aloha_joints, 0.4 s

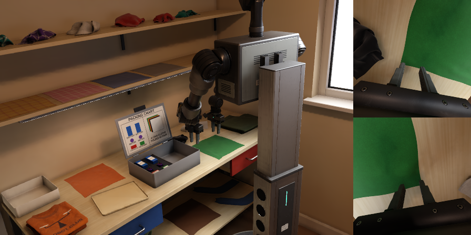R joints 49 4 -58 35 -62 -42 -6, 568 -133 825, 3 1 -100, 98 22 3, 35. L joints 32 -1 -31 54 -57 -74 12, 516 70 829, 3 0 -100, -95 -30 -3, 36. Torso joints 938. Base. Camera -1119 1072 1746, 82 -44 -36, -50 -86 -7
[0.557, -0.024, -0.535, 0.945, -1.001, -1.284, 0.203, 0.33, 0.859, 0.072, -1.009, 0.604, -1.075, -0.728, -0.101, 0.32, 0.938, 0.000, 0.000, 0.000]

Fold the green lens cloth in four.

[0.638, -0.039, -0.639, 0.713, -0.866, -1.123, 0.018, 0.33, 0.903, -0.062, -0.985, 0.225, -0.904, -0.633, -0.367, 0.32, 0.938, 0.000, 0.000, 0.000]
